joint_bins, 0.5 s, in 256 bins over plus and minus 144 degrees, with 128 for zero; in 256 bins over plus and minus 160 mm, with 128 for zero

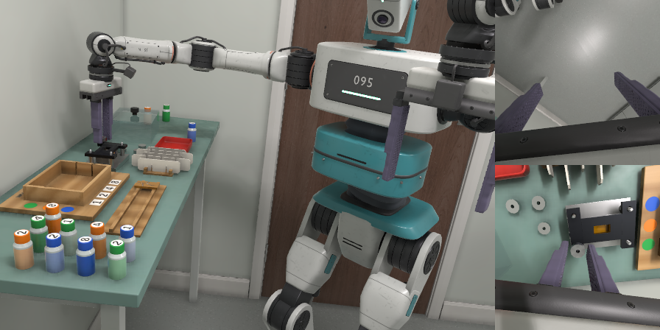R joints 89 72 -83 58 -93 95 -128, 453 -619 64, 0 0 -100, 91 41 0, 33. L joints -36 134 49 95 124 -90 36, 445 294 229, 0 0 -100, 0 100 0, 128. Torso joints 326. Base. Camera 1091 481 457, -71 -61 -34, -67 73 9

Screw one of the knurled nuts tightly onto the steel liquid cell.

128 128 128 128 128 128 111 0 128 128 128 128 128 128 128 255 128 128 128 128
